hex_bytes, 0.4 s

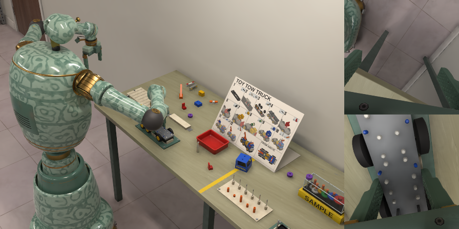R -74 1367 1785, 2 100 -2, -78 0 -63, 55. L -458 1259 2268, 0 100 0, 50 0 87, 110. Base. Camera 1410, 0 58 81, 100 0 0

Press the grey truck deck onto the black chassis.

7FE7FF7EB8008008005CE800800800800800800000800800800
